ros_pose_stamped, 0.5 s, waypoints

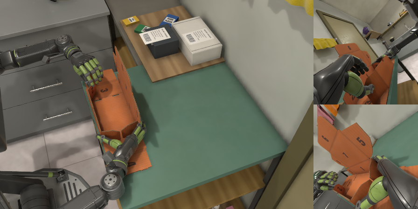R 406 -54 806, -15 98 -13, 99 15 3, 96, tips 15 -21 119, 21 130 107, 4 130 108, -13 131 104, -28 118 91. L 376 159 827, 23 -75 -62, -18 60 -78, 38, tips 16 -20 124, 21 -73 126, 4 -73 125, -12 -74 122, -28 -76 109. Base. Camera 306 -730 1728, 22 60 -77, 93 -36 -1
right_pose: {position: {x: 0.4063, y: -0.0535, z: 0.8056}, orientation: {x: -0.484, y: -0.577, z: -0.436, w: 0.492}}
right_gripper: {position: 0.0960}
right_thumb: {thumb_x: 0.0151, thumb_y: -0.0213, thumb_z: 0.1188}
right_index: {index_x: 0.0211, index_y: 0.1297, index_z: 0.1067}
right_middle: {middle_x: 0.0040, middle_y: 0.1302, middle_z: 0.1078}
right_ring: {ring_x: -0.0126, ring_y: 0.1307, ring_z: 0.1044}
right_little: {little_x: -0.0275, little_y: 0.1179, little_z: 0.0914}
left_pose: {position: {x: 0.3755, y: 0.1591, z: 0.8274}, orientation: {x: -0.131, y: 0.891, z: -0.430, w: 0.064}}
left_gripper: {position: 0.0384}
left_thumb: {thumb_x: 0.0164, thumb_y: -0.0198, thumb_z: 0.1244}
left_index: {index_x: 0.0211, index_y: -0.0733, index_z: 0.1257}
left_middle: {middle_x: 0.0037, middle_y: -0.0731, middle_z: 0.1251}
left_ring: {ring_x: -0.0125, ring_y: -0.0741, ring_z: 0.1220}
left_little: {little_x: -0.0276, little_y: -0.0759, little_z: 0.1093}
base: {forward: 0.0000, left: 0.0000, turn_left: 0.000}

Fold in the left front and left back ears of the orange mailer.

right_pose: {position: {x: 0.4042, y: -0.0493, z: 0.7922}, orientation: {x: -0.481, y: -0.563, z: -0.436, w: 0.511}}
right_gripper: {position: 0.0956}
right_thumb: {thumb_x: 0.0074, thumb_y: -0.0101, thumb_z: 0.1226}
right_index: {index_x: 0.0180, index_y: 0.1252, index_z: 0.1097}
right_middle: {middle_x: 0.0039, middle_y: 0.1301, middle_z: 0.1079}
right_ring: {ring_x: -0.0126, ring_y: 0.1309, ring_z: 0.1043}
right_little: {little_x: -0.0300, little_y: 0.1163, little_z: 0.0931}
left_pose: {position: {x: 0.3944, y: 0.1034, z: 0.8258}, orientation: {x: -0.044, y: 0.900, z: -0.433, w: 0.020}}
left_gripper: {position: 0.0375}
left_thumb: {thumb_x: 0.0149, thumb_y: -0.0201, thumb_z: 0.1243}
left_index: {index_x: 0.0211, index_y: -0.0734, index_z: 0.1257}
left_middle: {middle_x: 0.0038, middle_y: -0.0728, middle_z: 0.1252}
left_little: {little_x: -0.0275, little_y: -0.0758, little_z: 0.1093}
base: {forward: -0.0001, left: 0.0002, turn_left: 0.000}
